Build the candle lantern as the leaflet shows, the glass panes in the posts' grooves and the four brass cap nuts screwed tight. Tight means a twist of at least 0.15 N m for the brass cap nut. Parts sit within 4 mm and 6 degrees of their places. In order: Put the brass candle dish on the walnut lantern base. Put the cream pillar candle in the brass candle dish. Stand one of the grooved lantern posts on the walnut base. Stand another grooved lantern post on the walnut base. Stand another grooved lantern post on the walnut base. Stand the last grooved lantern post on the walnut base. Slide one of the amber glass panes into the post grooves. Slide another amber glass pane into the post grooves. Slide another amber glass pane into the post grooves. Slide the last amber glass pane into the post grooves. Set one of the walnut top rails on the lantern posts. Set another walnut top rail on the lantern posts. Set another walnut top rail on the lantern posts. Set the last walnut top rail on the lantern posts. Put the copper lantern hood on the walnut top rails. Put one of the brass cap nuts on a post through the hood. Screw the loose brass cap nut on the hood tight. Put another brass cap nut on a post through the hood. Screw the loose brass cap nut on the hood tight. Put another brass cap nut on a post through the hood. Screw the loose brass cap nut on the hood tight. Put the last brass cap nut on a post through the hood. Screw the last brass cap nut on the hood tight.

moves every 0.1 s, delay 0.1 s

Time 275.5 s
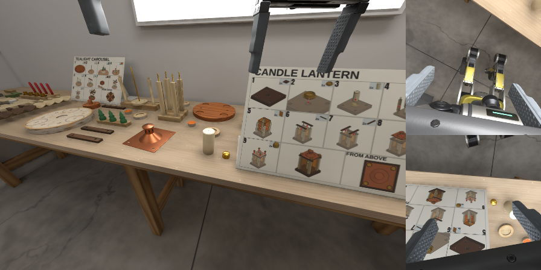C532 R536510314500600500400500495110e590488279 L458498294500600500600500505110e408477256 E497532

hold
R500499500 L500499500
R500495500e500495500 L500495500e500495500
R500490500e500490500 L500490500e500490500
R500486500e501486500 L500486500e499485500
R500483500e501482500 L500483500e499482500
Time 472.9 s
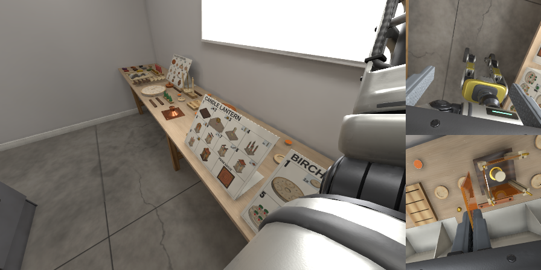C540 R633544331500600500555500416003e566480310 L430494263500600500582500557110e409473203 E465540

R503499498
hold
hold
hold
hold
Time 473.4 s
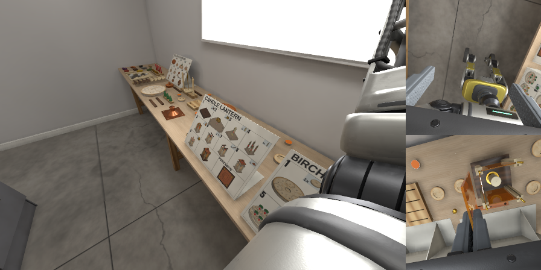C540 R635544330500600500557500418003e566480310 L430494263500600500582500557110e409473203 E465540

B496500500
B484500499
B469500498
B455500498
B447500498
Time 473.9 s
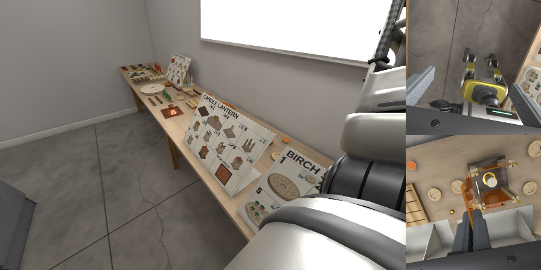C540 R635544330500600500557500418003e568480307 L430494263500600499582500557110e411473200 E465540

B446500498
B451500498
B462500498
B476500498
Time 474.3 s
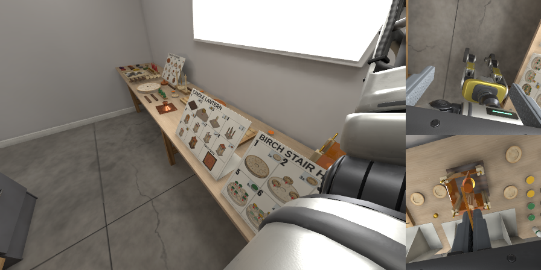C539 R635544330500600500557500418003e567480309 L431494263500600500582500557110e410474202 E465540

hold
hold
hold
hold
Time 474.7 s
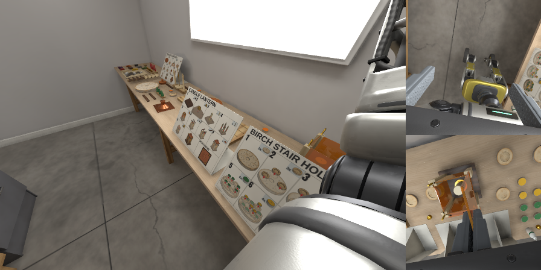C540 R635544330500600500557500418003e567480310 L430494263500600500582500557110e410473203 E465540

hold
hold
hold
R494505498
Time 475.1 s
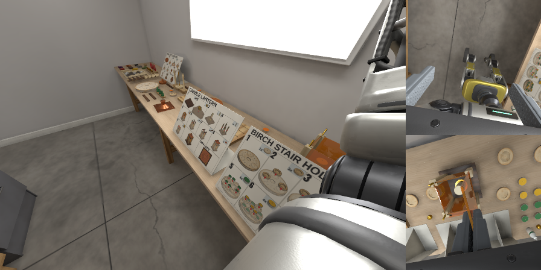C540 R635544330500600500557500418003e566480310 L430494263500600500582500557110e409474203 E465540

R489512495
R487517495500499500500
R489520497
R494522498
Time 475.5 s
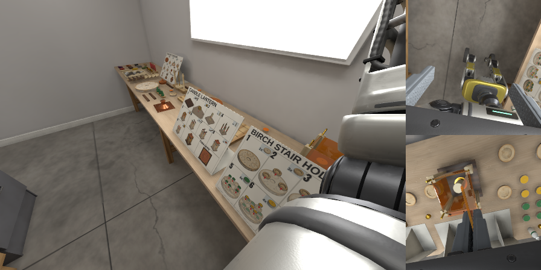C540 R631549329500600500557500418003e562479311 L430494263500600500582500557110e409473203 E465540

R498521499
R500517500
R500512500
hold
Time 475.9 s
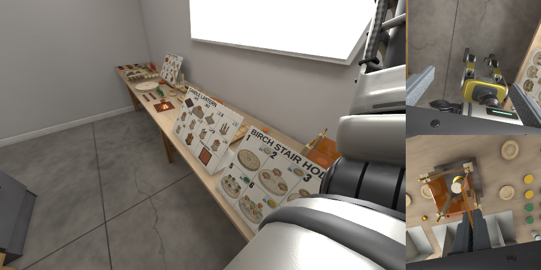C540 R630558329500600500558500418003e563481312 L430494263500600500582500557110e409473203 E465540

R500501500
hold
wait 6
R499500501
R499502501
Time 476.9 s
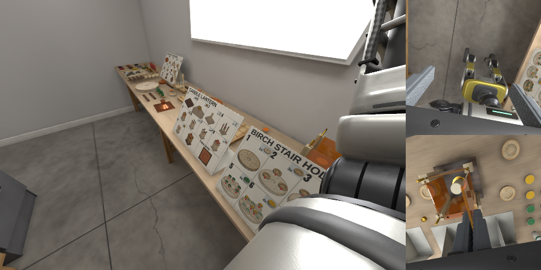C540 R630559329500600500557500418003e563481313 L430494263500600500582500557110e409473203 E465540

R500503500
R500504499
R500504500
R500504500
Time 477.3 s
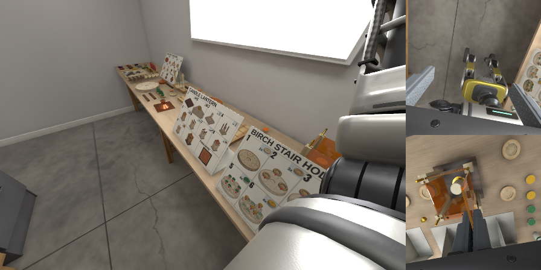C540 R630561329500600500557500418003e564482313 L430494263500600500582500557110e409473203 E465540

R500504500
R500505500
R500506500
R500499500
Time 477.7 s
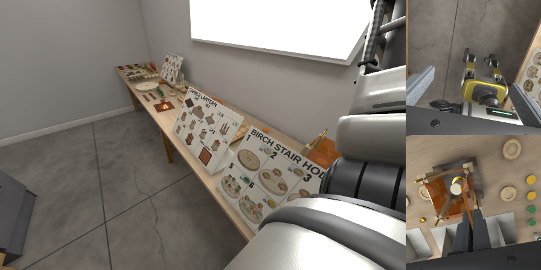C540 R630561329500600500558500418003e564482314 L430494263500600500582500557110e410474203 E465540

hold
hold
hold
hold
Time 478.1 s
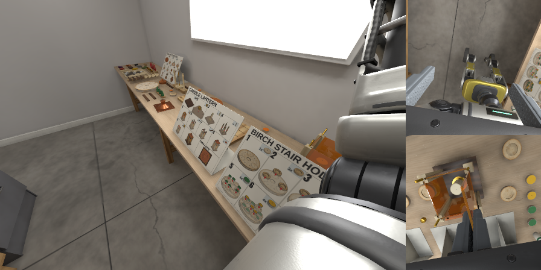C540 R630561329500600500557500418003e564482313 L430494263500600500582500557110e409473203 E465540

hold
R500489500
R500479500
R500475500
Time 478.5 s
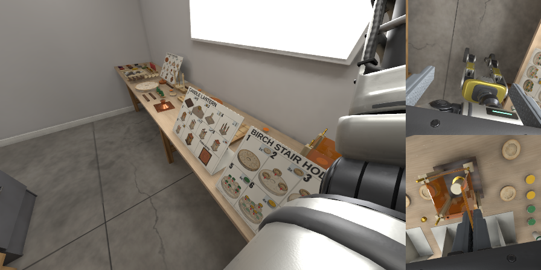C540 R630557329500600500558500418003e563481312 L430494263500600500582500557110e409473203 E465540

R501477500
R505478502
R510480503
R512483504
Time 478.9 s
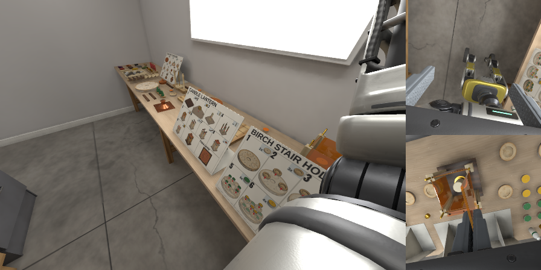C540 R632547329500600500557500418003e563480311 L430494263500600500582500557110e409473203 E465540

R512486504
R508491502
hold
hold
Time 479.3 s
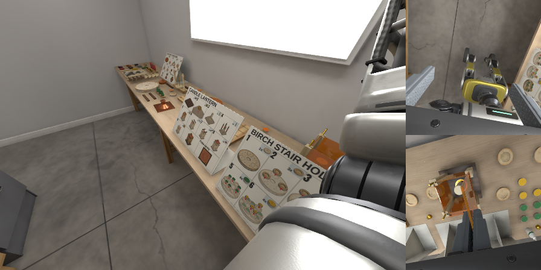C540 R635543330500600500557500418003e566480310 L430494263500600500582500557110e409473203 E465540

hold
R494507498
R488514496
R487519496
R489520497
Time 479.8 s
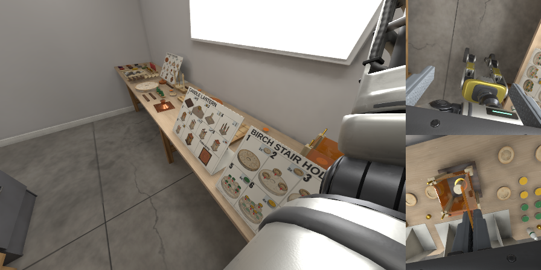C540 R632547329500600500557500418003e563480311 L430494263500600500582500557110e409473203 E465540

R494522498
R498522499
R500518499
R500512500
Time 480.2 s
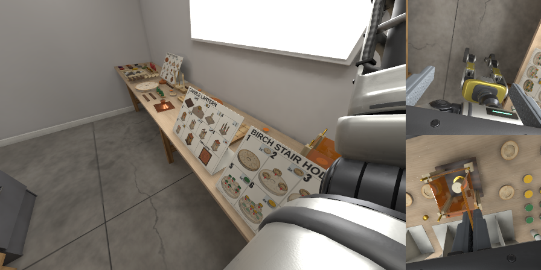C540 R630557328500600500557500418003e563481313 L430494263500600500582500557110e409473203 E465540

R500505500
R500501500
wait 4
R500500500
R500502500
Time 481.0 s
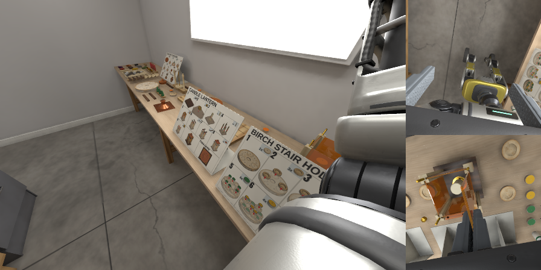C540 R630559329500600500557500418003e563482313 L430494263500600500582500557110e409473203 E465540

R500504500
R500505500
R500504500
R500504500
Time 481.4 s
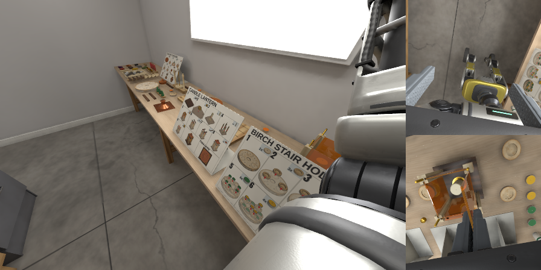C540 R630561329500600500557500418003e564482314 L430494263500600500582500557110e409473203 E465540

R500504500
R500504500
R500504500
R500504500
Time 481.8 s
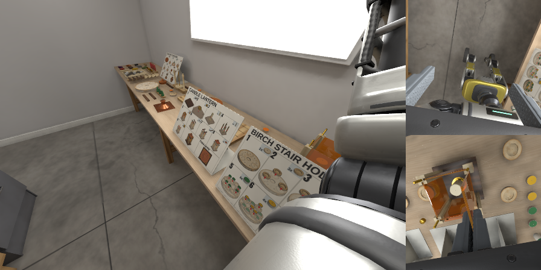C540 R630563329500600500557500418003e564483314 L430494263500600500582500557110e409473203 E465540

R500503500
hold
hold
hold
R500508499e504500499
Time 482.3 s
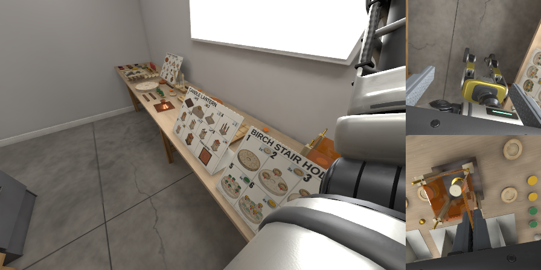C540 R630564329500600500557500418003e564483314 L430494263500600500582500557110e409473203 E465540

R500517500e506503500
R500523500
R500524500
R500524500
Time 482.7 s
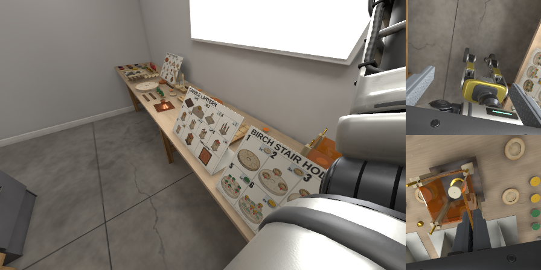C540 R630572329500600500557500418003e567485315 L430494263500600500582500557110e409473203 E465540

R500524500
R500524500
R500525500
R499525500
